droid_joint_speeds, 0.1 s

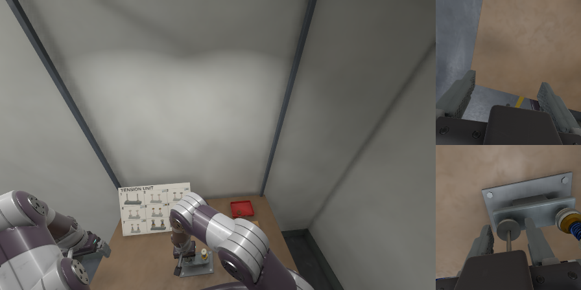R joints -42 51 32 85 1 12 49, 339 65 91, 0 0 -100, -13 -99 0, 48. L joints 37 46 -2 110 0 26 -37, 380 429 237, 0 0 -100, 0 -100 0, 94. Torso joints 884. Base. Camera 29 -17 959, 81 -19 -56, -23 -97 0

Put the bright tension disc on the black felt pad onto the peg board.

[0.00, 0.00, 0.00, 0.00, 0.00, 0.00, 0.00, 0.71, 0.00, 0.00, 0.00, 0.00, 0.00, 0.00, 0.00, 0.00, 0.000, 0.000, 0.000, 0.00]
